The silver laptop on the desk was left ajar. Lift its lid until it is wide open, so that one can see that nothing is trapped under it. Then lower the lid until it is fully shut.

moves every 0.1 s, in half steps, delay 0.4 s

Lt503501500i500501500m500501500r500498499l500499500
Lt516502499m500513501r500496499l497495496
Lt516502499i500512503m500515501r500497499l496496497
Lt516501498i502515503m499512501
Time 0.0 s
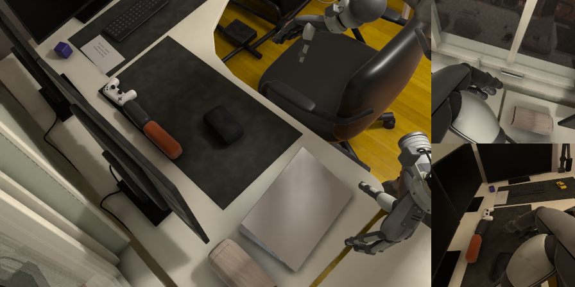C558 R509696425436564457451509587081t513490603i518589604m503590605r489590602l476588586e557684499 L530682315441567545531467589081t513510603i518411604m503411605r489410602l476412586e618666263

Lt516500497i503515503m499515499l498496497
Lt515500497i502515501m500514498
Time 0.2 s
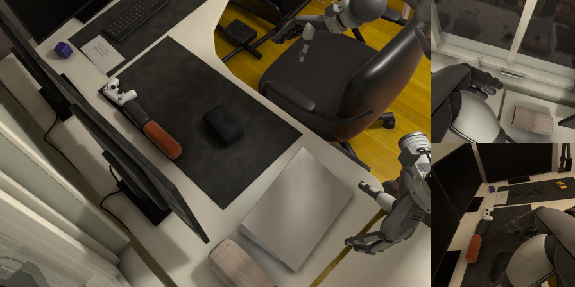C558 R509696425436564457451509587081t513490603i518589604m503590605r489590602l476588586e557684499 L530682315441567545531467589081t514511603i518412604m503411605r489409602l476412586e618666264

Lt512500497i500515500m501514497l499496497
Lt512499496i499515499m501514496l499496497
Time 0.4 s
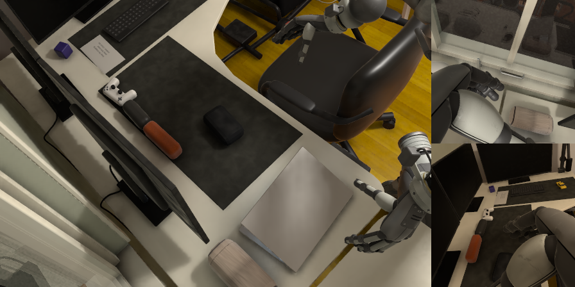C558 R509696425436564457451509587081t513490603i518589604m503590605r489590602l476588586e557684499 L530682315441567545531467589081t525512603i518414605m503421606r489407601l475411585e618666264

Lt514499495i499515498m501513495l499496497
Lt514498494i498515497m500513494l499496497
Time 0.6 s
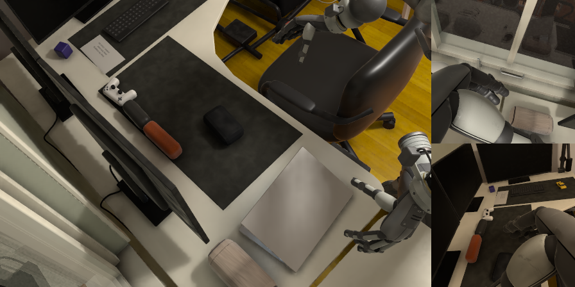C558 R509696425436564457451509587081t513490603i518589604m503590605r489590602l476588586e557684499 L530682315441567545531467589070t537512601i520427608m503431606r489407601l473410584e618666264

Lt513498494i498514496m500512494l498496497
Lt513498493i498513495m500511493l498496496
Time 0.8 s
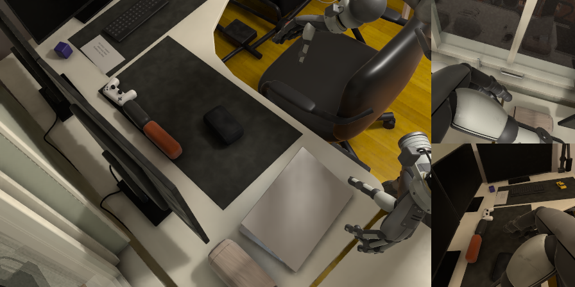C558 R509696425436564457451509587081t513490603i518589604m503590605r489590602l476588586e557684499 L530682315441567545531467589061t544512599i520438608m503439604r489407601l473409583e618666264

Lt512498493i499509496m501511492l499496496
Lt512497491i500506496m501510491l499496496
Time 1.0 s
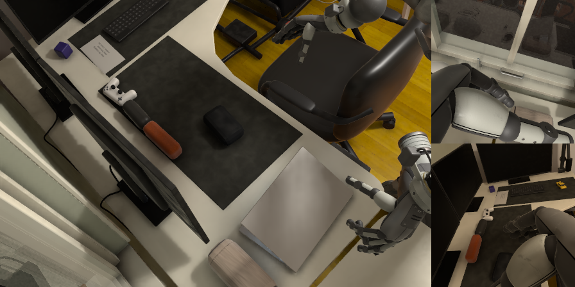C558 R509696425436564457451509587081t513490603i518589604m503590605r489590602l476588586e557684499 L530682315441567545531467589051t553511595i519447607m504448601r489407601l473406582e618666264

R498504501500498500500t500503501i500497501m500496500r500496500l500497501 L501506494500502500500t512496490i500504497m501509491
R492512503500494500500t500505501i500495501m500495500r500495500l500497502 L501514487499506503500t511496491i500503497m500507491l499497497
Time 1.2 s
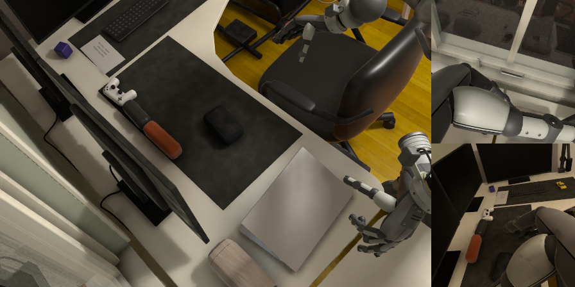C558 R509696425436564457451509587081t513490603i518589604m503590605r489590602l476588586e557684499 L530682315441567545531467589041t561510592i518456604m504456597r489407601l472404580e618666264

R483528504498488501500m500495500r500495500 L501532476498516508500i500503497
R472544504497480502500t500504500i500495500m500495500r500495500 L502550463498524511500t508497493i500503497
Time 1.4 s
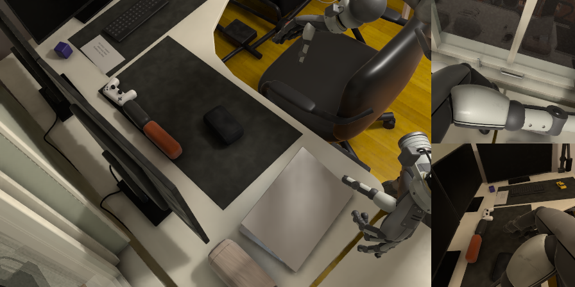C558 R509696425436564457451509587081t513490603i518589604m503590605r489590602l476588586e557684499 L530682315441567545531467589034t569509587i517462601m504463592r489407601l471403579e618666264

R462558504497472502500t500505500i500495500m500495500r500495500l500498501 L503564457497530514500t509495490i499503497
R456566503495468503500t500505500i500495500m500495500r500495500l500496502 L500568460495534518500t509495489i499502497
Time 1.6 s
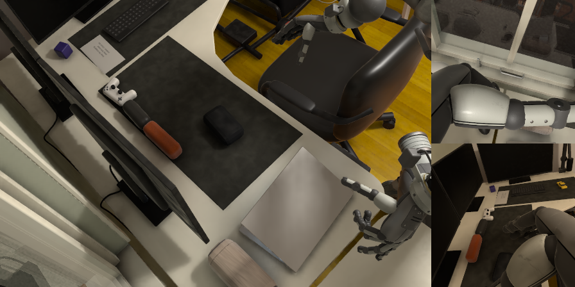C558 R509696425437564456450509586081t513491604i518587605m503588605r490588602l476586587e557684499 L530683314441567546532467589027t577506581i517464599m505468586r489407601l471401577e618667263

R457570500493466504500t500506500i500495500m500495500r500495500 L497570466495534518500t509495488i499502497
R456570498494466506500t500505500i500495500m500495500r500495500 L497570471495532518500t508495488i500502497
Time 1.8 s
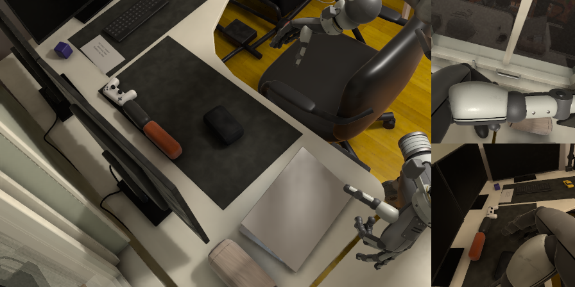C558 R507700425439563453445509583077t513495604i518584605m503584605r490585602l476585587e558687501 L530687312442565549540469587023t581504577i517466597m504471582r489407601l470400576e618675260

R459570496494466506500t500505500i500495500m500495500r500495500l501497501 L495568474494532520500t507494488i500502497e513652549
R461570492494466506500t500506500i500495500m500495500r500495500l501497501e518524510 L492568481493532522500t506494487i500502496e524622554
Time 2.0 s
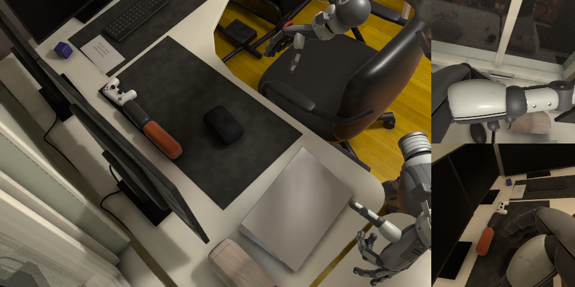C558 R503706425444562445436510576071t513498604i518580605m503581605r490581602l476584588e562692504 L530694307445563555551473582019t588501570i517468595m504471581r489407601l470399575e618694256

R462570486494466506500t500505500i500495500m500495500r500495500 L491566489492532520500t506493486
R464566485494466506500t500505500i500495500m500495500r500495500l500497501 L489564498493532522500t505493486i500501496
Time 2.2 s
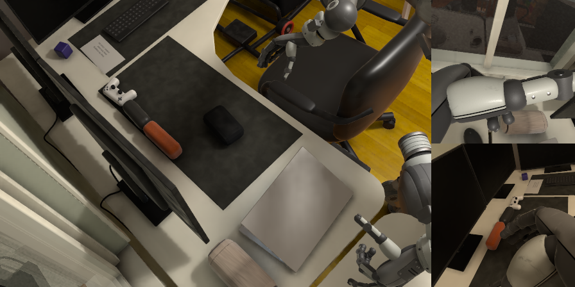C558 R498714425450560437427511568064t513501604i518577605m503578605r490578602l476581589e566697508 L530701304448560561563478575016t593498563i516469593m504471581r489407601l470399575e615718257

R467566483494466506500t500505500i500495500m500495500r500495500l500494502 L484564505493532522500t504493486i500501496
R469566482494466506500t500505500i500495500m500495500r500495500l500491501 L482562512491530523500i500501496
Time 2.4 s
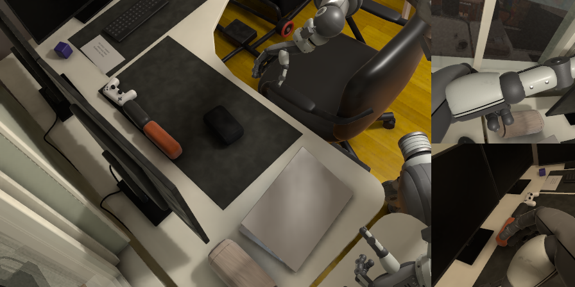C558 R494721424457558430419510558058t513504604i518574605m503575605r490575602l477580590e569701510 L530708301451557566572485567011t597494555i516471591m504471581r489407601l470399575e616735262

R470564479496468508500t500504500i500495500m500495500r500495500 L480560520489530524500i500501496
R473562477494468509500t500504500i500495500m500495500r500495500l500496500 L477560527489530524500i500501496
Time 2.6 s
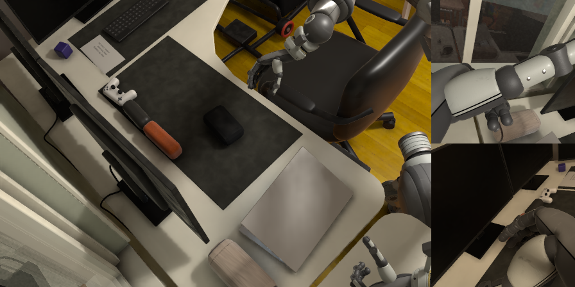C558 R490729422465556424412509547052t513507604i518571605m503572605r490572602l477578590e570703510 L529714301455556570581492559006t601490546i516472589m504471581r489407601l470399575e619746268

R477560477494466509500t500504500i500495500m500495500r500495500l500495500 L474558536489528524500i500501496
R480560477496466508500t500504500i500495500m500495500r500495500l500495500 L471556543488526525500
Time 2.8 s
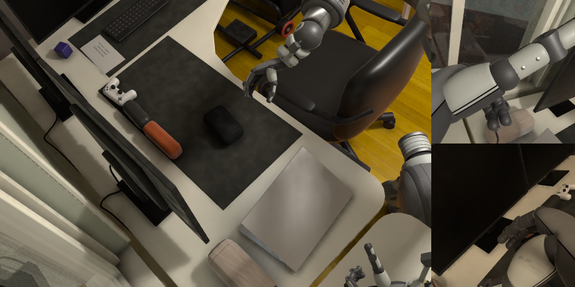C558 R487736421474554420407508535046t513510604i518568605m503569605r490569602l477575592e569706510 L527721301459554573587501549002t603486537i516472586m504471581r489407601l470399575e621753274

R482556476496466508500t500504500i500495500m500495500r500495500l500495500 L469554551486526526500
R485556477494468509500t500504500i500495500m500495500r500495500l500495500e436458451 L468554560486526526500
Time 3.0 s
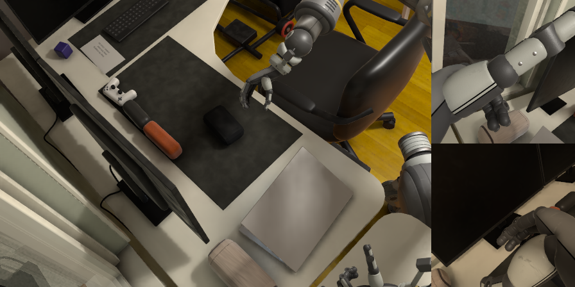C558 R484742418482552416403505524041t513512604i518565605m504566605r490566602l477569592e567708508 L525727304462553576592511539000t604484535i516473583m504471581r489407601l470399575e623758278

R486554478495468511500t500504500i500495500m500495500r500495500l500495500e440476446 L463554567483526525500
R493558478497466509500t500504500i500495500m500495500r500495500l500495500 L460552577482524527500e463532541
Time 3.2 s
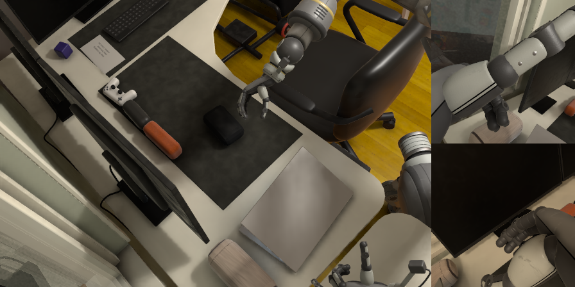C558 R482749416492549413401503511035t513515604i517562605m504563605r490563602l477566592e564710506 L522734308465553577594520529000t604484535i516474581m504471581r489407601l470399575e623762282

R496554479497466509500t500504500i500495500m500495500r500495500l500495500 L459550582482522527500e459530544
R500554478497468509500t500504500i500494500m500495500r500495500l500495500 L457550588480520525500e458526542
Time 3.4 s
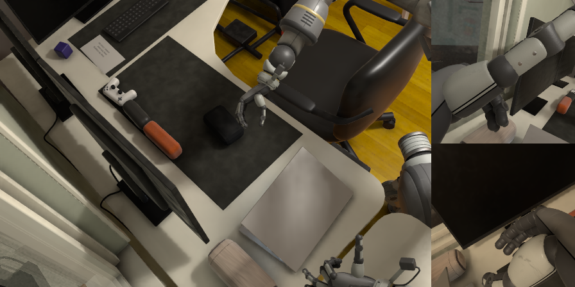C558 R480755413501548412400500499030t513517604i517559605m504560605r490560602l477564592e557706502 L519739314467554578594530518000t604484534i516474580m504471581r489407601l470399575e621766286

R505550478497468509500t500505500i500494500m500495500r500495500l500495500 L457544591478518524500e454520540
R507550478497466509500t500505500i500494500m500495500r500495500l500495500 L457542591477516523500e453518541
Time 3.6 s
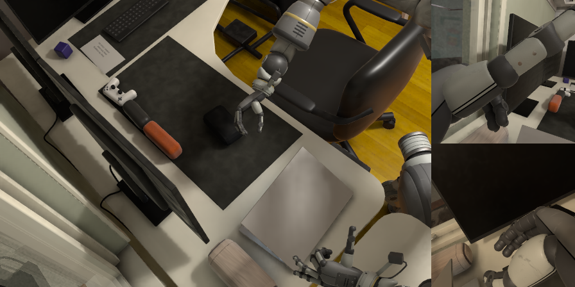C558 R479761411510546412401496487024t513519604i517555605m504557605r490556602l477560592e551703496 L515745321469556577591540508000t604484534i516474580m504471581r489407601l470399575e619769289

R508550480497466509500t500505500i500494500m500495500r500495500l500495500 L455542592475514521500
R512548482498468511500t500505500i500494500m500495500r500495500l500495500 L455542592474512519500
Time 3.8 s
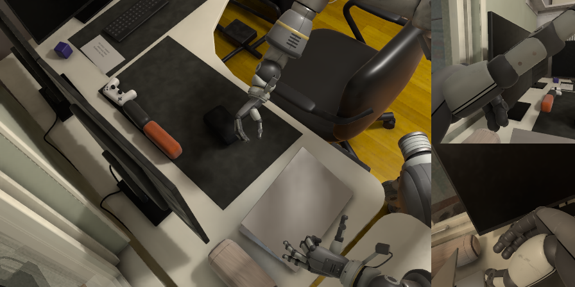C558 R479765409517546413403493478020t513521604i517553605m504554605r490554602l477558592e545704490 L512750328470557576589546500000t604484534i516474580m504471581r489407601l470399575e614772294

R516544485498468511500t500505500m500495500r500495500l500495500 L458540592471510517500
R519544485498468511500t500505500m500495500r500496500l500495500 L458540590468510516500
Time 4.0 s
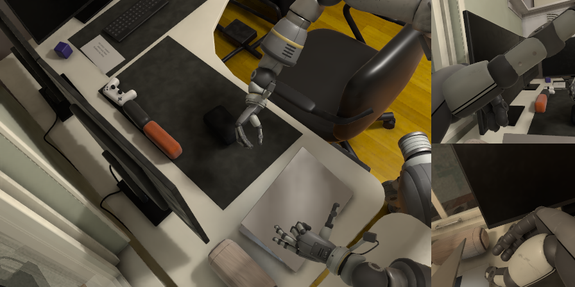C558 R480772406528546415408489464013t513524605i517549606m504550605r490550602l477554592e542707485 L506756340470561573582555488000t604484534i516474580m504471581r489407601l470399575e609774298

R522544486499468510500t500505500l500495500 L460540581466508513500
R526542488499466510500t500505500 L464538572463506510500
